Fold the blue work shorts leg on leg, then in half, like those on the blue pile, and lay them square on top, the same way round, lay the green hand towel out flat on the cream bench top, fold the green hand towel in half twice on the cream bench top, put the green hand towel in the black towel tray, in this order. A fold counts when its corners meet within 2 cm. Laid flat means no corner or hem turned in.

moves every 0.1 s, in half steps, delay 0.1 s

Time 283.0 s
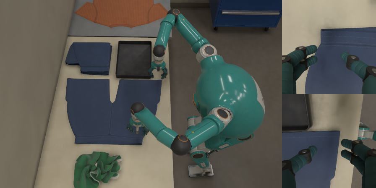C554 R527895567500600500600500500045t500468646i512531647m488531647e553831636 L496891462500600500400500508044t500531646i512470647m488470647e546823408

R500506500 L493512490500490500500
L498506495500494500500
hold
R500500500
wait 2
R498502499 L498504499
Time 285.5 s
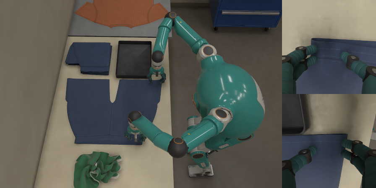C554 R525906566500600500600500500045t500468646i512531647m488531647e549836635 L493906459500600500400500501044t500531646i512470647m488470647e543829407

R500506500 L500508500
R500506500 L500506500
R500506500 L500506500
R500506500 L500506500
R500506500 L500506500
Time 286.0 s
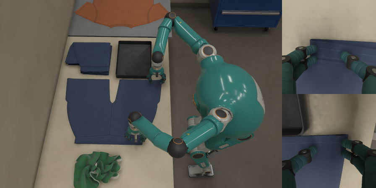C554 R525907566500600500600500499045t500468646i512531647m488531647e549837635 L493908459500600500400500501044t500531646i512470647m488470647e542830408

R500506500 L500506500
R500506500 L500506500
R500506500 L500506500
R500506500
hold
hold
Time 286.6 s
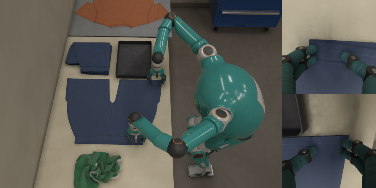C554 R525909566499600500600501499045t500468645i512531647m488531646e549838635 L493908459500600500400500501044t500531646i512470646m488470646e542830408

L500508500
Lt500501499i500499500
hold
Lm500499501
hold
Rt500504500i500496500m500496500 Lt500497501i500503501m500503501
R498506499t500505500i500495500m500495500 L497506501t500496501i500504501m500504501
R496506500 L496506500m500505500
R496504500t500505500i500495500m500495500 L494508499t500495500i500505500m500505500
R496506500t500505500i500495500m500495500 L494506499t500495500i500506500m500506500
R495506502t500505500i500495500 L494506499t500495500
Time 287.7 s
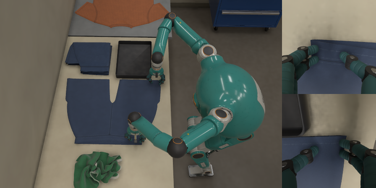C554 R524908566499600500600501499037t500472645i512526646m488526646e549838635 L492908460500600500400500501038t500528646i512473647m488473647e542830408

R495506502t500505500i500495500m500495500 L494506499t500495500i500505500m500505500
R496506500t500505500i500495500m500495500 L492506499t500494500i500505500m500505500
R496506500t500505500i500496500 L492508499t500494500i500505500m500505500
R496506500t500505500i500496500m500495500 L494508499t500494500i500505500m500505500
R495506502t500504500i500496500m500495500 L494506499t500494500i500505500m500505500
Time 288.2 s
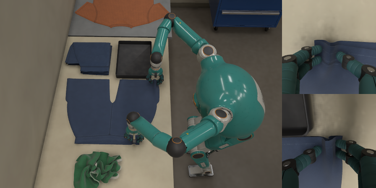C554 R523908566499600500600501500024t500478645i512519646m488520646e548838635 L491908460500600500400500501025t500521646i512480647m488479647e541830409

R495506502t500504500i500496500 Lt500494500i500505500m500505500
R495506502t500504500i500496500m500495500 L495508498t500494500i500505500m500505500
R495506502t500504500i500496500m500496500 L495508498t500494499i500505500m500505500
Rt500504500i500496500m500496500 L495508498t500494499i500505500m500505500
R497506501t500504500i500496500m500495500 L496508498t500494499i500505500m500505500
